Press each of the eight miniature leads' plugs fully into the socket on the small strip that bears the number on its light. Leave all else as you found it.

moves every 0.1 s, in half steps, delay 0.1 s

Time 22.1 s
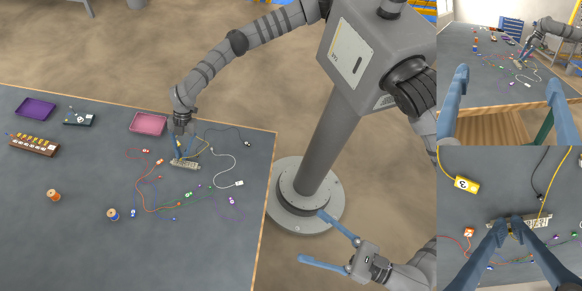C557 R462750397491591460597500477006e515693492 L559709312414507551551498586124e680710330

R502508499
R502508501
R500508500
R500508500
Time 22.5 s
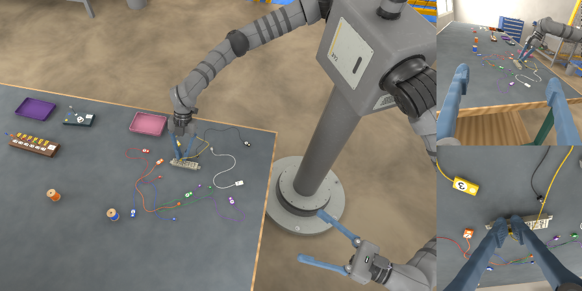C557 R462751397491591460597500477006e515693492 L559709312414507551551498586124e680710330

hold
hold
hold
R500506500
R502508501
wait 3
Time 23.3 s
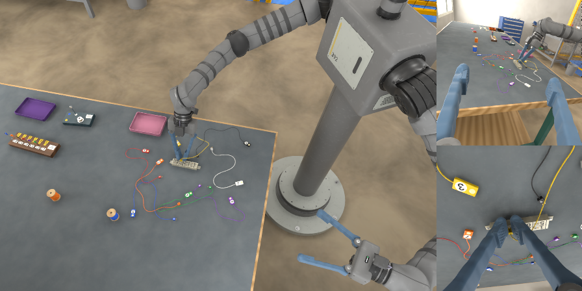C557 R462751397490591460597500477006e515693492 L559709312414507551551498586124e680710330

hold
hold
R500500500500500500500
hold
hold
hold
R500500500500500500510
R500500500500500500507
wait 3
